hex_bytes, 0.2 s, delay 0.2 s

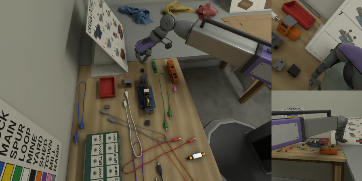R 37 588 582, 0 100 0, -99 0 -12, 0, tips 16 43 121, 17 57 121, 7 34 73, -8 29 67, -18 31 60. Base. Camera 625, 0 83 56, 100 0 0

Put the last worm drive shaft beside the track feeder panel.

A1381377A800800800F1D80080080080080080080080080080080A81E7FD80781C800800800
